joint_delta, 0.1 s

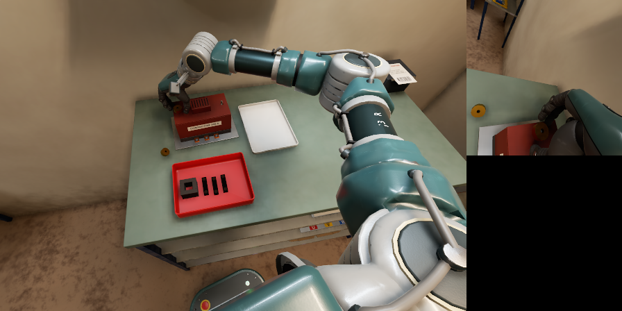R joints 76 40 -83 86 77 -51 4, 631 -74 118, 0 -1 -100, 73 68 -1, 37, tips 15 20 124, 23 73 125, 7 73 125, -10 40 64, -22 40 57. Torso joints 778. Base. Head -24 57. Camera 118 -32 605, 49 -22 -84, -41 -91 0

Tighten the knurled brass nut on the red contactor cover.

R484475542409683453160501t500500500i500500500m500500500r500500501l500500501 B500500500
